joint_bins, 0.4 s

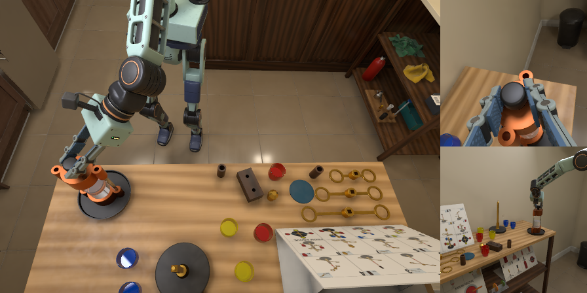R joints -33 45 -25 80 137 -44 95, 727 16 235, 51 -58 -64, -75 -66 1, 32. Torso joints 421. Camera 900 365 774, -48 -3 -88, -18 98 7

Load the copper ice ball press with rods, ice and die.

124 136 122 130 130 136 134 1 128
